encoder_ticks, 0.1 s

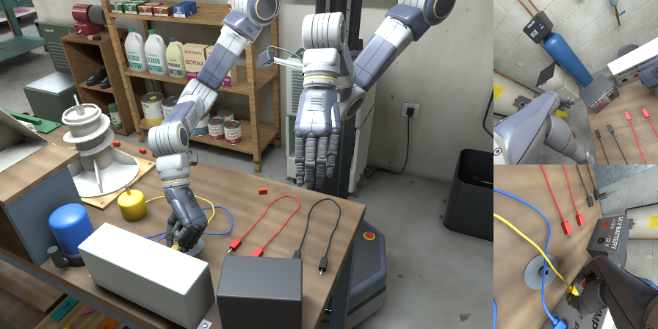R joints 46 44 -57 71 46 -63 -85, 613 -298 53, 46 -40 -79, 26 92 -31, 5, tips 16 31 124, 16 57 126, 6 45 63, -10 43 57, -22 42 52. L joints -51 52 26 88 -37 -98 10, 532 -27 251, 0 0 -100, -100 0 0, 96, tips 15 12 123, 21 -106 124, 4 -106 125, -13 -107 122, -28 -104 102. Torso joints 595. Base. Camera 1137 28 675, -79 -23 -57, -23 97 -7
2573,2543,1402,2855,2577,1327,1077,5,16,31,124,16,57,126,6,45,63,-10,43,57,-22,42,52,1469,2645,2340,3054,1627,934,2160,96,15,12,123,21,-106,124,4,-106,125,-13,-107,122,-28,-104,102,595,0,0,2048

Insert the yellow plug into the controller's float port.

2573,2548,1406,2837,2586,1332,1063,0,17,38,122,17,49,123,6,45,64,-10,43,56,-22,42,52,1469,2644,2340,3054,1627,934,2160,96,15,12,123,21,-106,124,4,-106,125,-13,-107,122,-28,-104,102,595,0,0,2048
